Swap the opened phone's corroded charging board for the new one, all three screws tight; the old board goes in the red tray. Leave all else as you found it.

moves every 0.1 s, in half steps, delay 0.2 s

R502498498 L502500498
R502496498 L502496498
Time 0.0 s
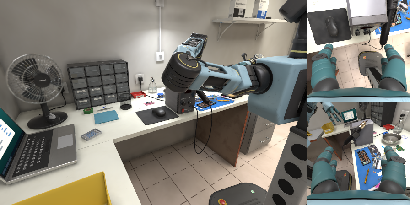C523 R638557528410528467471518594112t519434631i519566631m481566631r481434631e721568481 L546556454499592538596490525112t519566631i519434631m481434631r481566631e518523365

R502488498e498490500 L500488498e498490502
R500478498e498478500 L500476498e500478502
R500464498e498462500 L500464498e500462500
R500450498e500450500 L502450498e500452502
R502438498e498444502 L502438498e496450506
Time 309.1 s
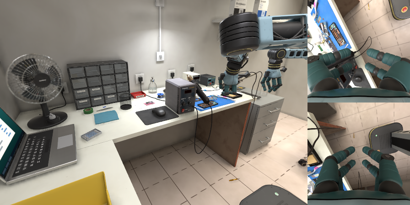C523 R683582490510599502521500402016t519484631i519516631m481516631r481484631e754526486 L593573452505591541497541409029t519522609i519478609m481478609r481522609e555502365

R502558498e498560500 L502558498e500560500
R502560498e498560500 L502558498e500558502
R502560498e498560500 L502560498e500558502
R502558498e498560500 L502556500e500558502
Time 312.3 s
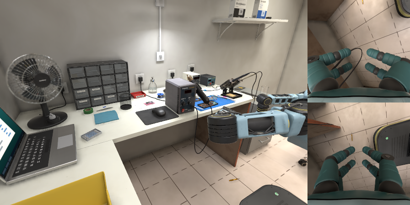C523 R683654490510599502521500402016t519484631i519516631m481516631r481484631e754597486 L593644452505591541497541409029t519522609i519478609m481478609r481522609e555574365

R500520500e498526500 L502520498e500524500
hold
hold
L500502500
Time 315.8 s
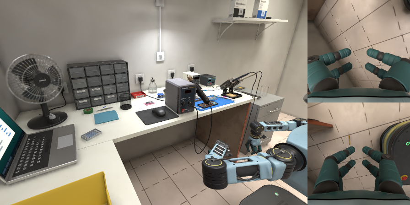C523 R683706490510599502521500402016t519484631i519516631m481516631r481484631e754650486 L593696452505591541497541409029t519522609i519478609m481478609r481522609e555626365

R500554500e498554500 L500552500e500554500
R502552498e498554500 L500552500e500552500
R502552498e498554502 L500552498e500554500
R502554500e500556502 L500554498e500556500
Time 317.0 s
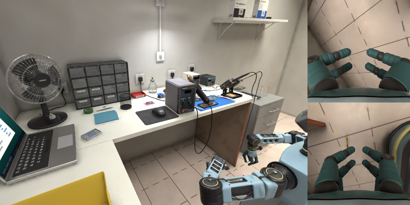C523 R683731490510599502521500402016t519484631i519516631m481516631r481484631e754674486 L593721452505591541497541409029t519522609i519478609m481478609r481522609e555651365

R502556500e500558500 L500556500e500558500
R500556500e498558500 L500556498e500558500
R500554500e498556500 L500554498e500556500
R500548500e498554502 L502548498e500554498
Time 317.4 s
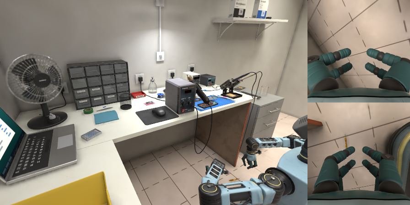C523 R683741490510599502521500402016t519484631i519516631m481516631r481484631e754685486 L593732452505591541497541409029t519522609i519478609m481478609r481522609e555662365

R500540500e498550502 L502540500e500550498
R500530500e498538502 L500530500e500540498
R500522500e498526500 L500520500e500526500
hold
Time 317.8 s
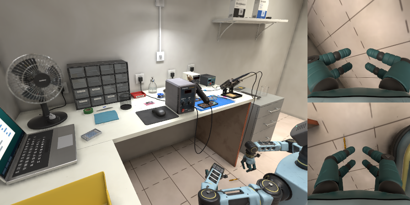C523 R683749490510599502521500402016t519484631i519516631m481516631r481484631e754693486 L593739452505591541497541409029t519522609i519478609m481478609r481522609e555670365

hold
L500502500
hold
hold
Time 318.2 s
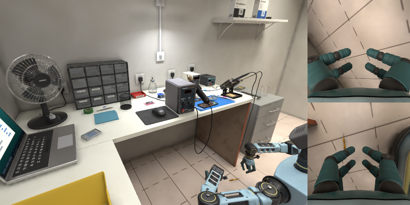C523 R683750490510599502521500402016t519484631i519516631m481516631r481484631e754695486 L593741452505591541497541409029t519522609i519478609m481478609r481522609e555671365

R496530528
R490558557502502500500
R485584583
R484592591502502500500
R484594589502502500500
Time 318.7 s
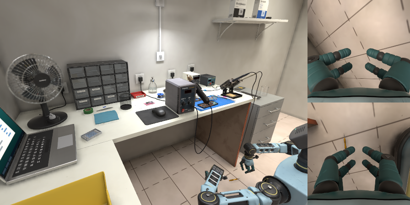C523 R682756495510599502521499402016t519484631i519516631m481516631r481484631e751697486 L593741452505591541497541409029t519522609i519478609m481478609r481522609e555671365

R485594579
R490590557
R494584536
R499578518
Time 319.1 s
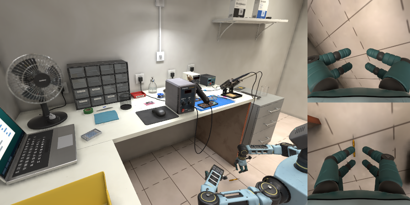C523 R679771508511599501520499402016t519484631i519516631m481516631r481484631e744701487 L593741452505591541497541409029t519522609i519478609m481478609r481522609e555671365

R501570508
R500550502
hold
hold
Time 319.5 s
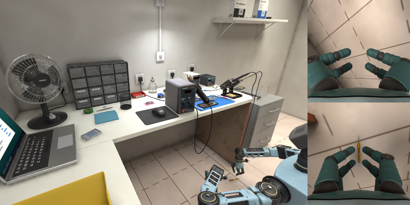C523 R679782512511599502520499402016t519484631i519516631m481516631r481484631e741704485 L593741452505591541497541409029t519522609i519478609m481478609r481522609e555671365

hold
hold
hold
hold
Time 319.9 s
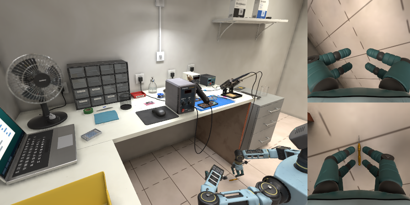C523 R679785512511599502520500402016t519484631i519516631m481516631r481484631e740706485 L593741452505591541497541409029t519522609i519478609m481478609r481522609e555671365

R500500500
R500500502
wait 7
Rt500506500i500496500
hold
Rt500507500
Rt500505499i500496500
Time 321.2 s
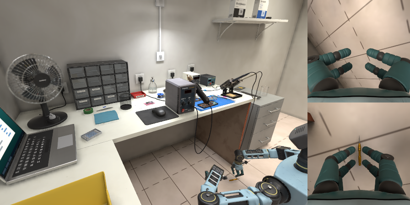C523 R679785512511599502520500402010t519488631i519514631m481516631r481484631e740706485 L593741452505591541497541409029t519522609i519478609m481478609r481522609e555671365

Ri500495499
hold
Rt500501500i500496499
hold
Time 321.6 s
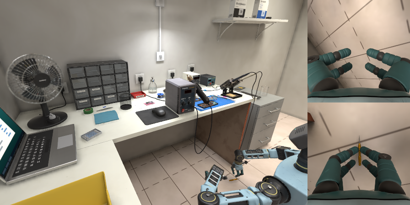C523 R679785512511599502520500402000t519493630i519509630m481516631r481484631e740706485 L593741452505591541497541409029t519522609i519478609m481478609r481522609e555671365

hold
R502528500499500508500
R504554498497498516500
R506570498495496520500
R506564498497496518500
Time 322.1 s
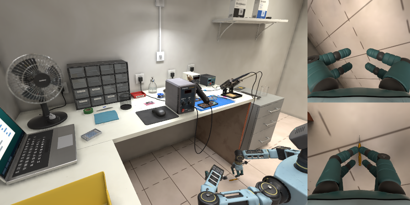C523 R679787512509600502520500402000t519493631i519508630m481516631r481484631e741706485 L593741452505591541497541409029t519522609i519478609m481478609r481522609e555671365

R504546498
R502532498
R500522498
R500518500
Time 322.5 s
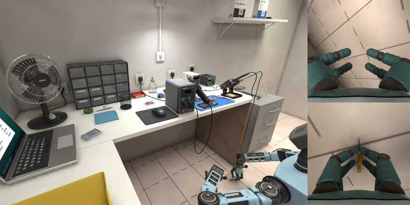C523 R679797512500600500522500402000t519493631i519508630m481516631r481484631e742710482 L593741452505591541497541409029t519522609i519478609m481478609r481522609e555671365

R500512500
Ri500498500
Ri500497500
Rt499501500
Ri500497500
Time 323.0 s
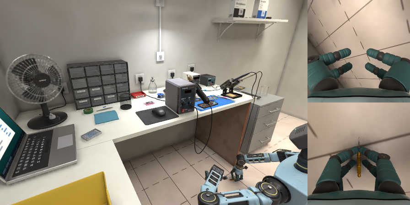C523 R679799512500600500522501402000t518493631i519507630m481516631r481484631e741710481 L593741452505591541497541409029t519522609i519478609m481478609r481522609e555671365

hold
Rt500499500i500502500m500496500r500504500
hold
Rr500505500
Ri500501501m500495500r500505500
Rt500499501i500501501r500506500
Ri500501501m500499500
Rr500507499
Ri500501500r500508499
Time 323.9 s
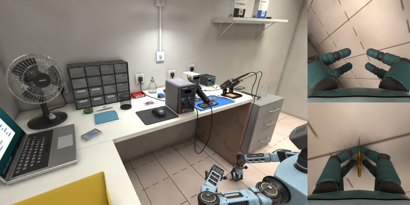C523 R679798512499600501522501402001t518492631i519509631m481517632r481486632e741710481 L593741452505591541497541409029t519522609i519478609m481478609r481522609e555671365

hold
Rm500498499r500508499
Rr500508499
Rr500508499
Rt500504498i500495498m500494498r500508496
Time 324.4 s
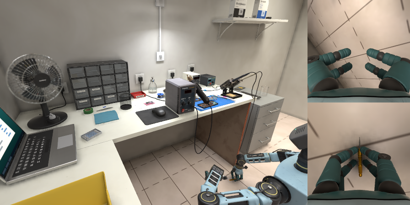C523 R679798512499600501521502402003t518491632i519510631m481516631r481488632e741710481 L593741452505591541497541409029t519522609i519478609m481478609r481522609e555671365

Rt500507497i500491497m500491497r500512495
Ri500492497
Rr500510496
hold
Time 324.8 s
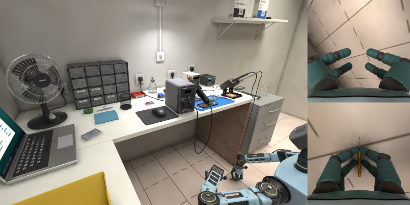C523 R679799512499600501521501402000t518494630i519508630m481512630r481490631e741710481 L593741452505591541497541409029t519522609i519478609m481478609r481522609e555671365

hold
R502504496
R502500496
R502498498
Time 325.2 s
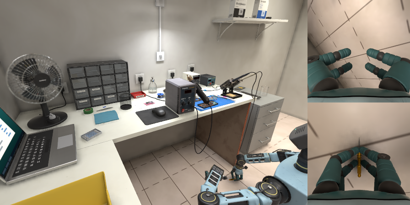C523 R679799512499600501522501402000t518495630i519508630m481512630r481490631e741710481 L593741452505591541497541409029t519522609i519478609m481478609r481522609e555671365

R502492498498500500500
R500488500
R500482500t500504498i500493497m500491497
R500480500t500504498i500494497m500489496r500510496
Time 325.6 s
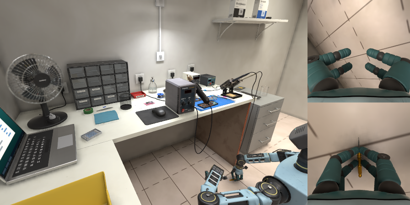C523 R679798512500600500522501402000t518495630i519507630m481513630r481491631e742710482 L593741452505591541497541409029t519522609i519478609m481478609r481522609e555671365

R500480500t500505498i500492497r500512495
R500486500t500506497i500491495m500488495r500514493
R500492500t500507497i500489495m500487495r500515493
Rt500508496i500488494m500486494r500516492
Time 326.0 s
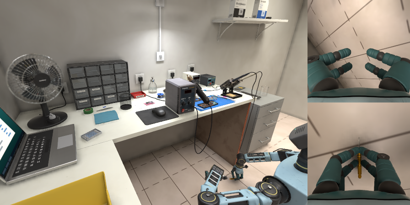C523 R679796512499600500522500402000t518496630i519506629m481512630r481491631e743709482 L593741452505591541497541409029t519522609i519478609m481478609r481522609e555671365

Rt500509496i500486493m500485493r500517492
Rt500509495i500485492m500483492r500518491
Rt500510495
R500498500 Lt500498500i500502500m500503500r500497500
R500466500500498504500t500509495m500484492 Lt500499499i500502499m500502499r500498499
R500422500503496510500t500502499i500496498m500494498r500508497 Lt500499500i500501500m500501500r500499500
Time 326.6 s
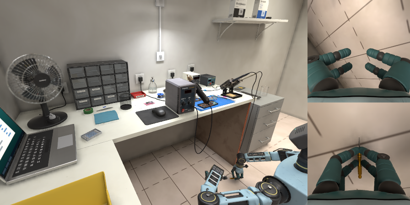C523 R679795512499600500522500402000t518496630i519506630m481512630r481492631e743709482 L593741452505591541497541409028t519522609i519478609m481478609r481522609e555671365

R500382500505494514500t500499500i500500499m500498499r500504498 Lt500499499i500502499m500502499r500498499
R498362500505492516500t500499500 Lt500499500i500501500m500501500r500499500
R486356499505490522500i500500499 Li500502499m500502499r500498499
R472360498506486528500 L500498500t500498499i500504498m500504498r500496498
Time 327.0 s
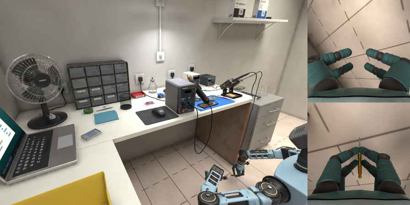C523 R679783512494600502524503403000t518494630i519508630m481514631r481492631e748705483 L593741452505591541497541409025t519521608i519479609m481480609r481520609e555671365

R450366497506482534500t500503499i500495498m500491497r500509497 L507474514504496498500t500500501i500501500m500501500r500499500
R430376499509480540500t500508496i500487494m500484493r500515492 L518442535510492495500t500498499i500502499m500502499r500498499
R416384497511478543500t500510495i500484493m500481492r500518491 L527412552514490495500t500499501i500499502m500498502r500502502
R408390498511478547500t500506497i500491496m500487495r500513494 L532398562516488495500m500498501r500502501
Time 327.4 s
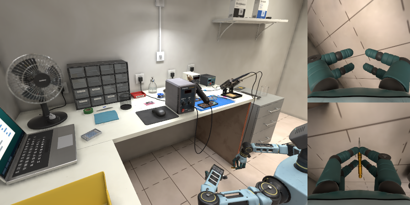C523 R674761512479598505530511405000t518494630i519508629m481514631r481492631e756698484 L594740453505591541498541409022t519520608i519482608m481483608r481517608e555671365

R404394496511476549500t500499500i500501500m500497499r500503499 L532392566518486493500t500500501
R402394498511476549500 L532390566518486493500
R404394496513476551500t500499500 L532390566517486491500
R407396494513476553500i500499500m500495499r500505498 L534390566518486493500e504464558
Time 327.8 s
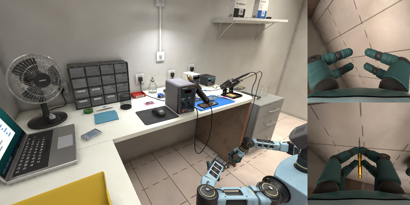C523 R659744511455589507537525410000t518494629i519507629m481514631r481492631e757696485 L598724463505587549506549413022t519519609i519481609m481481609r481519609e555668371

R419402489514476555500t500505497i500491496m500488495r500512494 L536392566520486493500e508460560
R431408486514474557500t500510495i500485492m500481491r500519490 L540394568520486493500e510456561
R443412482514474557500t500509496i500486493m500482492r500517491 L557410568521486491500
R451418479514474557500t500502500i500497499m500493497r500508497 L577432567521484491500
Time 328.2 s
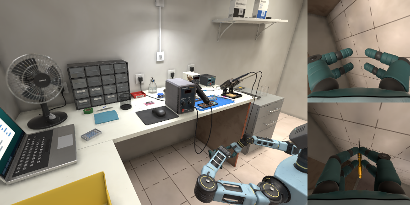C523 R643726510429570504539544419000t518494629i519506629m481513630r481492630e754696486 L604704475504581558516557419022t519519609i519481609m481481609r481519609e556661383

R455422479514474557500t500499501i500502501m500497499r500503499 L596456566521484491500
R459424479516474557500t500499501 L608478563521482491500
R469440484511480545500 L591492548518486493500
R481462491i500499500m500495499r500505498 L558498528514492495500
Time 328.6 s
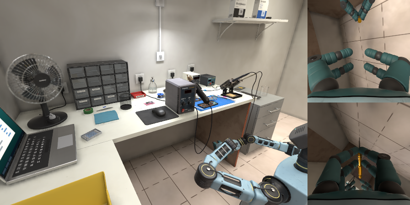C523 R634712507411546497534561429000t518493630i519508629m481514631r481492631e755699484 L618695486502575567526564428022t519519609i519481609m481481609r481519609e560656398

Rt500505497i500492496m500488495r500512494e498504498
Rt500510495i500485492m500481491r500519490 L508500501
Ri500486493m500482492r500517491
Rt500502500i500497499m500492498r500507497
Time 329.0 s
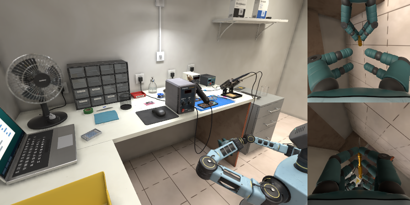C523 R632708506407535493530567432000t518495629i519506629m481513630r481493630e754701483 L625695490501571571530567432022t519519609i519481609m481481609r481519609e563656405

Rt500498501i500502501m500497499r500503499 L500502500500498496500
L502506502499488488500
Ri500501500 L502512506499478478500
Rt500503499i500496498m500491497r500508497 L505518508500470470500
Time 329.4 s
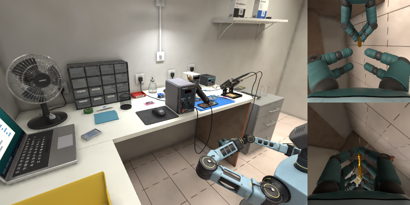C523 R632708506407535493530567432000t518493630i519508629m481514631r481492631e754700483 L625696490501571571532567433022t519519609i519481609m481481609r481519609e563656405

Rt500508496i500488494m500484493r500515492 L505520508500468468500
Rt500510495i500485492m500481491r500518490 L505522508500466466500
Rt500505497i500492496m500487494r500512494 L505522510500468468500
Rt500498501i500501501m500497499r500503499 L505524514500470470500
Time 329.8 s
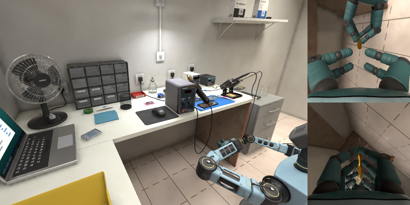C523 R632708506407535493530567432000t518495629i519506628m481513631r481493630e754700483 L626699491501571570553559440022t519519609i519481609m481481609r481519609e564660407

Ri500502501 L505524516500474474500
L503524518501480480500
Rt500501500i500500499m500495498r500505498 L503522518501486486500
Rt500506497i500492496m500488495r500512494 L501518516
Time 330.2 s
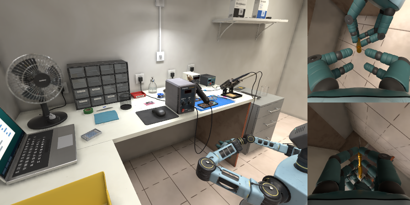C523 R632708506407535493530567432000t518493630i519508629m481514631r481492631e754700483 L626703494501571570570549449022t519519609i519481609m481481609r481519609e565663409

Rt500511494i500485492m500481491r500518490 L501516516
Rt500509495i500486493m500482492r500517491 L501516516
Rt500502499i500497499m500492497r500507497 L501514514
Rt500498501i500501501m500497499r500503499 L501510508
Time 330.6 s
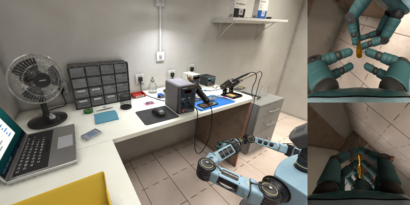C523 R632708506407535493530567432000t518495629i519506628m481513630r481493630e754700483 L627705496501571571574547451022t519519609i519481609m481481609r481519609e565665410

L500504504
Rm500496499
Rt500501500m500495499r500505498
Rt500506497i500492496m500488495r500512494
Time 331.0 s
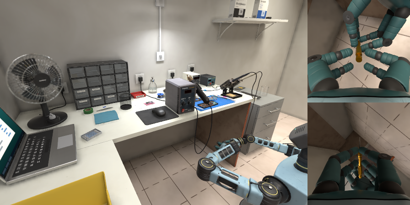C523 R632708506407535493530567432000t518493630i519508629m481514631r481492631e754700483 L627707498501571571574547451022t519519609i519481609m481481609r481519609e566666412

Rt500510495i500485492m500481491r500518490
Ri500486493m500482492r500517491
Rt500501500i500497499m500492497r500507497
Rt500498501i500502501m500497499r500503499
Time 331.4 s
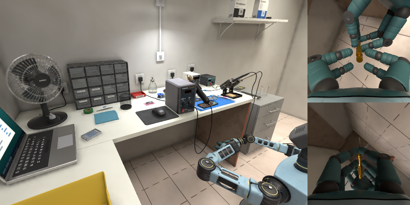C523 R632708506407535493530567432000t518495629i519506628m481513630r481493630e754700483 L627707498501571571574547451022t519519609i519481609m481481609r481519609e566666412

L500498500
Rm500496499
Rt500503499i500496498m500491497r500508497
Rt500508496i500488494m500484493r500515492
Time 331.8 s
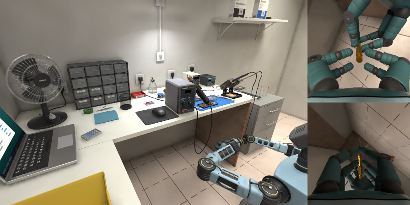C523 R632708506407535493530567432000t518493630i519508629m481515631r481492630e754700483 L627707498501571571574547451022t519519609i519481609m481481609r481519609e566666412

Rt500510495i500485492m500481491r500518490
Rt500505498i500492496m500487495r500512494
Rt500499501i500501501m500497499r500503499
Rt500498501i500502501
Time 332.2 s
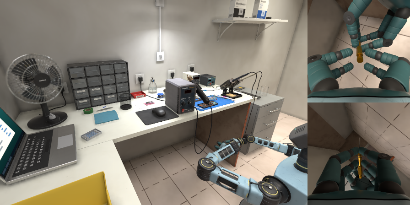C523 R632708506407535493530567432000t518495629i519506628m481513630r481493630e754700483 L627707498501571571574547451022t519519609i519481609m481481609r481519609e566666412

Rm500496499
Ri500499500
Rt500506497i500492496m500488495r500512495
Rt500511494i500485492m500481491r500518490
